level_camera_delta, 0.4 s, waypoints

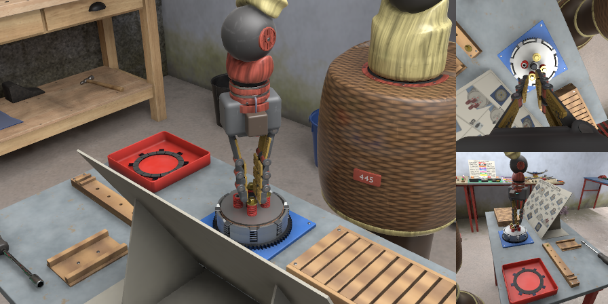R 24 516 789, 0 100 0, 97 0 23, 16. Camera 620, -2 49 87, 100 3 0

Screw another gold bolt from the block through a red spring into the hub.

R499508500500452500500
